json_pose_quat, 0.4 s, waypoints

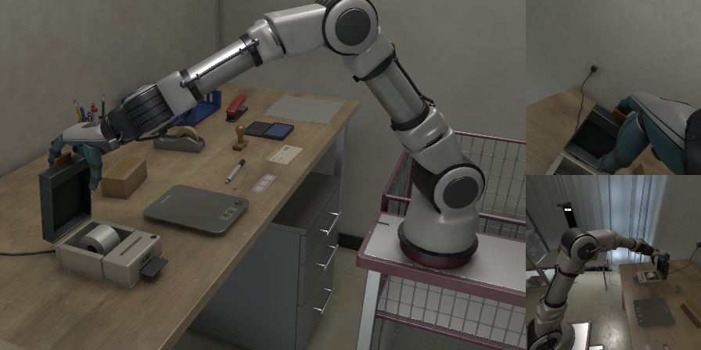R 642 -778 1086, 0 -35 -94, 0 -94 35, 74, tips 15 3 125, 24 92 125, 6 91 126, -10 41 66. Camera 1393 -60 1579, -82 -35 -45, -39 92 1
{"arm": {"position": [0.642, -0.778, 1.086], "rotation": [0.176, 0.984, 0.000, 0.001], "gripper": 0.074, "thumb": [0.015, 0.003, 0.125], "index": [0.024, 0.092, 0.125], "middle": [0.006, 0.091, 0.126], "ring": [-0.010, 0.041, 0.066]}}

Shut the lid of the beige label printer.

{"arm": {"position": [0.641, -0.692, 1.065], "rotation": [0.191, 0.982, 0.001, -0.001], "gripper": 0.073, "thumb": [0.015, 0.003, 0.124], "index": [0.023, 0.091, 0.126], "middle": [0.006, 0.091, 0.125]}}
